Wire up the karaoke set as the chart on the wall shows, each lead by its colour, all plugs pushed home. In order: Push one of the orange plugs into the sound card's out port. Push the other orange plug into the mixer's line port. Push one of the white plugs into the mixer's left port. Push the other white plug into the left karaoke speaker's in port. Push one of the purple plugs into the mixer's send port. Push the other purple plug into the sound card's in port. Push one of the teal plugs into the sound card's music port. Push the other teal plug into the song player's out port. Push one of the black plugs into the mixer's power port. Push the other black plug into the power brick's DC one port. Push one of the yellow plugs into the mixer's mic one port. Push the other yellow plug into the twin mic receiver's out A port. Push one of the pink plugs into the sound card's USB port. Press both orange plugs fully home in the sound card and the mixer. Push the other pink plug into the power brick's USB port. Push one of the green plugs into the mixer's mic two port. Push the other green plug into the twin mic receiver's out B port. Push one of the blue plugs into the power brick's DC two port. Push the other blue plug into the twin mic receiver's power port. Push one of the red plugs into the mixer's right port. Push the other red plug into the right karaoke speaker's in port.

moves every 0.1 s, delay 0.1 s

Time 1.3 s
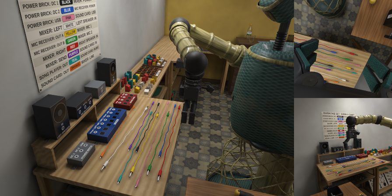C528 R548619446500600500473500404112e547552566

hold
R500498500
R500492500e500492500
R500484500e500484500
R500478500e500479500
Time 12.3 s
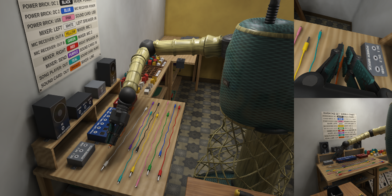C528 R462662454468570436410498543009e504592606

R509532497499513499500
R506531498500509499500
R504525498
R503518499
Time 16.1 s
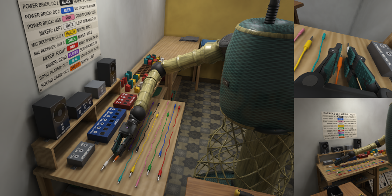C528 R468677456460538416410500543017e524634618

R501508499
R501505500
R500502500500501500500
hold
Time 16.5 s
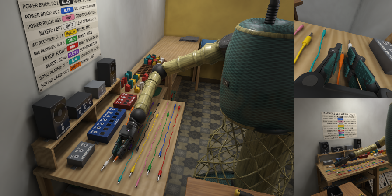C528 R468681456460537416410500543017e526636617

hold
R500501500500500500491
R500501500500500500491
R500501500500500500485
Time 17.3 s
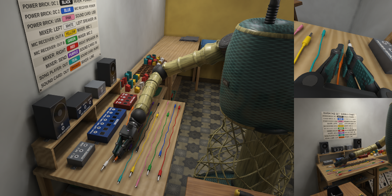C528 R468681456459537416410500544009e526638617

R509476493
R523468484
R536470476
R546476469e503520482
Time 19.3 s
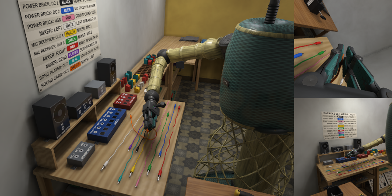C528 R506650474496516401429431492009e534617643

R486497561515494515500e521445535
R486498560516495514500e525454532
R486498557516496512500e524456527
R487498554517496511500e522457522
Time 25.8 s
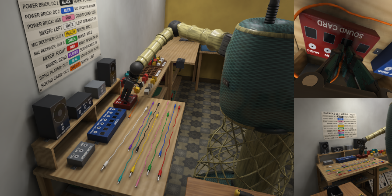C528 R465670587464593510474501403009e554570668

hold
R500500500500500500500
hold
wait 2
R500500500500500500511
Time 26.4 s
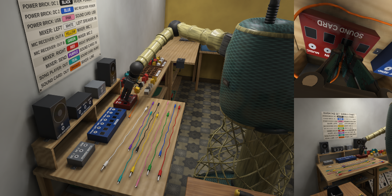C528 R465670587464593510474500403009e554570668

hold
hold
hold
R501499499
hold
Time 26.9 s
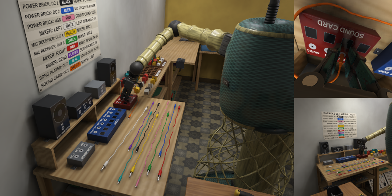C528 R465670587464593510474500403021e554570668

hold
R501498499501500500513
R505487497
R511473495499500500500
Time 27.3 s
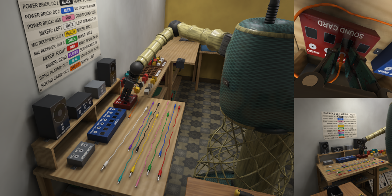C528 R465670587464593510474500403021e554569668

R518463493494501499500
R522461490487502497500
R520469489477503495500
R516479490469504494500
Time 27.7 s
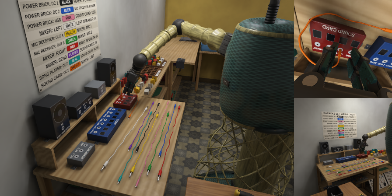C528 R472656584466594502473492404034e564567673

R513484490465506494500
R511487490464508495500
R510489489464510496500
R509490489465512497500
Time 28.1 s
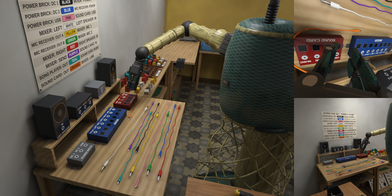C528 R478649580472588461463453420034e582572681

R509492489466514497500
R508494489466516497500
R507494489468519496500
R507496490471521495500
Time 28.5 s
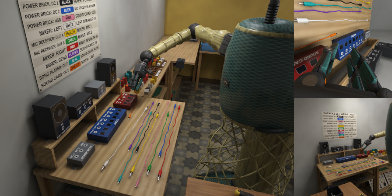C528 R482645575465561429447425461034e595577684

R506498490476521494500
R505499490480520493500
R504500491484518493500
R503501494491512495500
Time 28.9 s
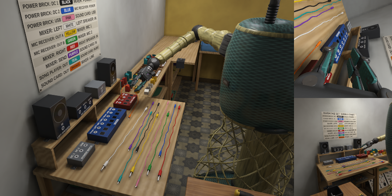C528 R484644571447539424435424506034e602580686

R502500497496506497500
R501500498498504498500
R500499498498504498500
R501499497499503498500
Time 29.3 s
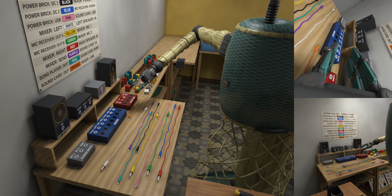C528 R485644570440535428433429522034e603580686

R500499497499503498500
R501501497499503497500
R500500497498504497500
R500500497499504498500
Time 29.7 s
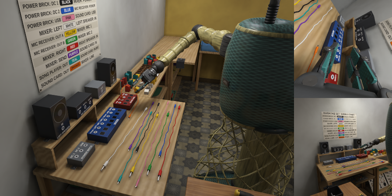C528 R485644569438535430432432526034e602579686

R501499497499503498500
R501500497499503497500
R501500498499504497500
R501501498499504498500
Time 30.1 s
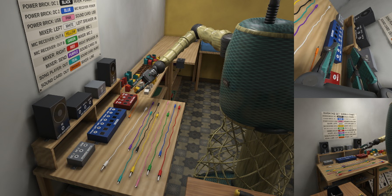C528 R485645567435536433431435532034e601577685

R501500498498504498500
R500499498498503498500
R500500497499504497500
R500501495500505495500
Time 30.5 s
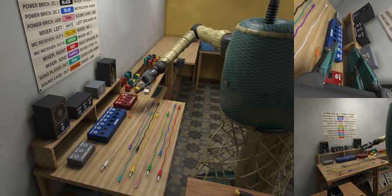C528 R486645567433537436430439537034e600577685

R500502493501506493500
R500503493501507491500
R501503494501507491500
R501503494501507492500
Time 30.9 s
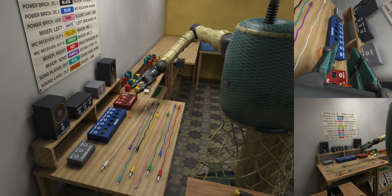C528 R485646565431544442428445543034e597578685

R500502494502507492500
R498503491505506488500
R497505489508505485500
R496506488510505483500
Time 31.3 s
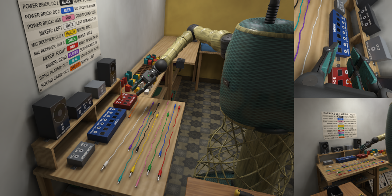C528 R485647562433556451426454549034e591578683

R495508487514504480500e456512485
R494509486518502476500e442515477
R493512485521500472500
R490512485521498473500
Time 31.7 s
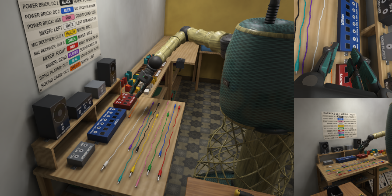C528 R484651557450580467417467546034e573582677

R490514488519498474500
R491515489517500474500
R490522490514500479500e449508463
R489530490509500486500e463513469
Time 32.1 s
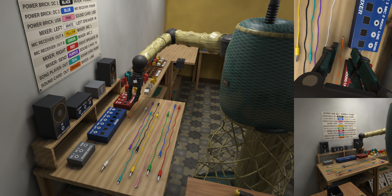C528 R481656552482598488408488537034e545583661

R493532494505501493500e479513481
R497527497e490509490
R499517499501500500500e497506497
hold
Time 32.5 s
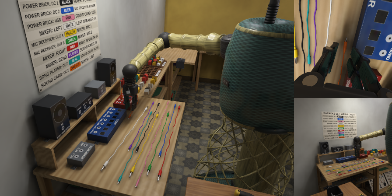C528 R477669549500600500407500537034e535588652

hold
hold
R500500500
hold
R500500501500500500483
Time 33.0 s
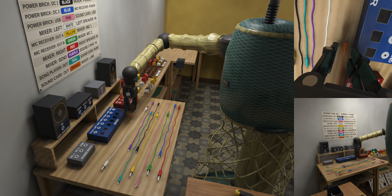C528 R477671549500600500407500537034e534589651

R501500506
R503502512500501500500
R503504515500502500500
R503508516500503500500
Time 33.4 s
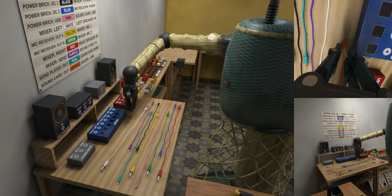C528 R478672552500600500407500538017e536589653

R502513513
R502516509500502500500
R501515505
R501514503
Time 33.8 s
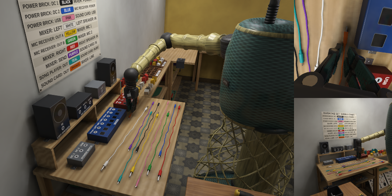C528 R478677557500600500409500541017e540589656

R501513501
R501511500e501506500
R500508499e500506499
R500505499e500505499
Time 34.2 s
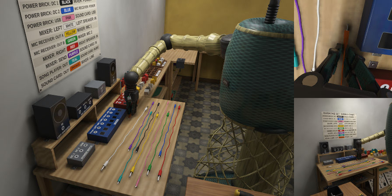C528 R478683558500600500409500541017e540591656

Re500501500
hold
hold
R501502499499500500483
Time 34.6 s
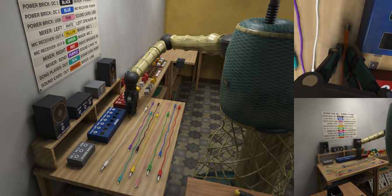C528 R478683558500600501409500541017e540592656

hold
hold
R500502500500500500500
hold
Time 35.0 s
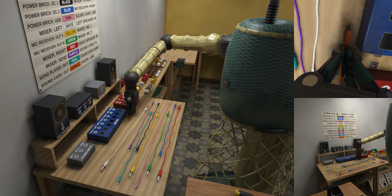C528 R478683558500600500409500541006e540592656

hold
R503493498499503500500
R508485497499506501500
R516483494500514501500
R523488491500521501500
